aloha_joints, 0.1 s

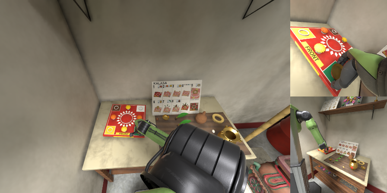R joints -12 25 97 -55 44, 410 -354 818, 0 0 -100, 85 -53 0, 60, tips 15 9 124, 24 84 126, 7 84 126, -10 40 66. Torso joints 834. Base. Head -50 45. Camera 102 -63 1592, 46 -54 -71, -77 -64 0
[-0.210, 0.437, 1.688, -0.963, 0.761, 0.63, 0.015, 0.009, 0.124, 0.024, 0.084, 0.126, 0.007, 0.084, 0.126, -0.010, 0.040, 0.066, 0.834, 0.000, 0.000, 0.000, -0.872, 0.784]

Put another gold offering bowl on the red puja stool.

[-0.219, 0.455, 1.745, -1.017, 0.777, 0.68, 0.015, 0.005, 0.124, 0.024, 0.088, 0.126, 0.007, 0.088, 0.126, -0.010, 0.041, 0.066, 0.834, 0.000, 0.000, 0.000, -0.872, 0.784]
